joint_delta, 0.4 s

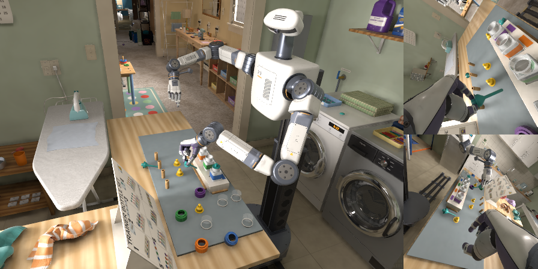R joints 101 82 -112 98 126 -65 -75, 449 -385 228, 0 0 -100, 18 98 0, 16, tips 15 25 124, 15 69 126, 7 44 74, -10 40 66, -21 39 59. L joints 32 30 -42 109 43 -69 -31, 541 81 144, 36 12 -93, -30 95 1, 2, tips 15 -35 124, 16 -60 125, 7 -44 64, -10 -41 57, -21 -41 52. Torso joints 830. Base. Camera 849 1027 866, -32 -80 -50, -94 35 4

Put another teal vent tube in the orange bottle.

R500500500500499500501499t500500500i500500500m500500500r500500500l500500500 L435433366698088426602498t501487496i502513495m500500499r499499499l500499499 B500500500
